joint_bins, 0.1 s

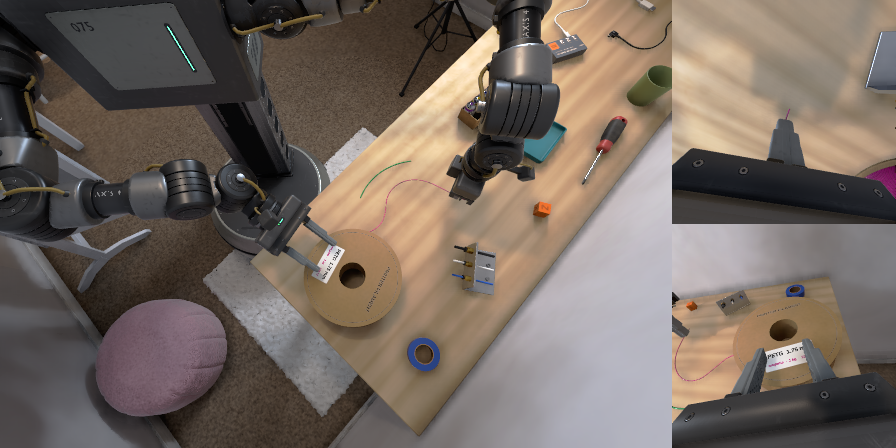R joints 81 -15 -99 89 -29 -45 -68, 450 308 98, 48 72 -50, 83 -56 0, 50. L joints -7 100 -8 105 -75 9 -12, 306 607 39, -2 -5 -100, 88 -47 1, 0. Torso joints 618. Camera 605 376 717, -33 -6 -94, 2 100 -7

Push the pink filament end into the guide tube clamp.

127 127 126 126 131 129 126 117 110 135 146 124 134 135 136 1 128
